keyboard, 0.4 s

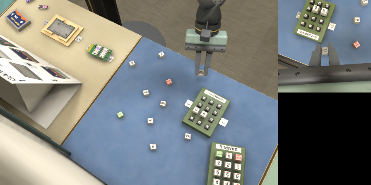R 109 743 405, -9 84 -54, -99 0 15, 14. Base. Camera 822, -10 90 42, 99 11 0

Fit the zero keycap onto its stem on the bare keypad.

> d10 s27 k1 q24 x14
